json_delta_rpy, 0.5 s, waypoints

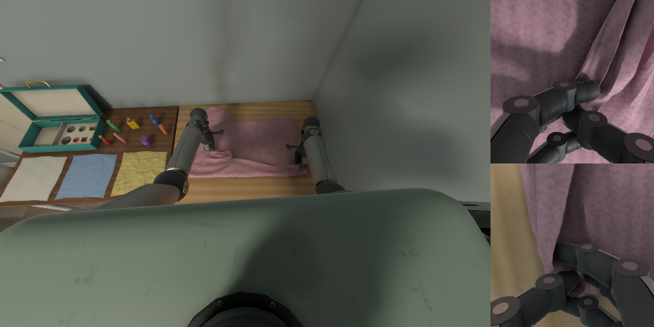R 447 -329 36, -43 1 -90, 90 -2 -43, 0, tips 0 -4 143, 23 -6 142, 0 13 149, -23 -8 141. L 585 165 37, -10 0 -99, -99 0 10, 0, tips 0 1 141, 23 11 141, 0 -12 149, -23 8 141. Base. Head -4 66. Camera 115 -5 847, 40 -3 -91, -7 -100 0

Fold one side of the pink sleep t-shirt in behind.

{"right": {"position": {"x": 4.7, "y": -0.1, "z": 0.5}, "rotation": {"roll": -0.1, "pitch": -5.7, "yaw": 0.0}, "grip": 0.35, "thumb": {"thumb_x": 0.0, "thumb_y": -28.5, "thumb_z": 1.8}, "index": {"index_x": 0.0, "index_y": 35.3, "index_z": 3.9}, "middle": {"middle_x": 0.0, "middle_y": 16.6, "middle_z": -2.9}, "ring": {"ring_x": 0.0, "ring_y": 33.7, "ring_z": 5.7}}, "left": {"position": {"x": 0.7, "y": 0.1, "z": 1.3}, "rotation": {"roll": -0.1, "pitch": -1.3, "yaw": 0.0}, "grip": 0.34, "thumb": {"thumb_x": 0.0, "thumb_y": 30.2, "thumb_z": 4.2}, "index": {"index_x": 0.0, "index_y": -36.8, "index_z": 5.6}, "middle": {"middle_x": 0.0, "middle_y": -16.5, "middle_z": -2.7}, "ring": {"ring_x": 0.0, "ring_y": -33.9, "ring_z": 4.8}}, "base": {"forward": -0.1, "left": 0.1, "turn_left": 0.0}, "head": {"pan": -0.1, "tilt": -0.1}}
